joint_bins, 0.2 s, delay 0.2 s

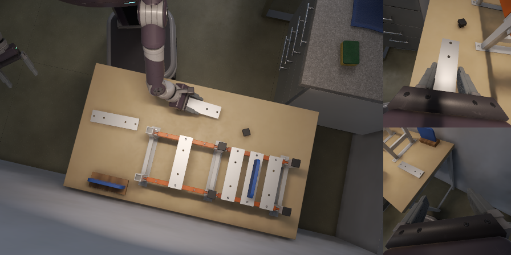R joints 51 32 23 118 98 44 8, 393 -353 167, 64 30 -70, 42 -91 0, 94. L joints -5 33 81 34 110 -46 133, 504 300 64, 23 65 -72, 95 -33 0, 49. Torso joints 773. Base. Camera 781 271 1522, -13 0 -99, 4 100 0

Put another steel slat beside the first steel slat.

128 128 128 128 128 128 128 255 130 100 138 142 113 143 116 106 128 128 128 128
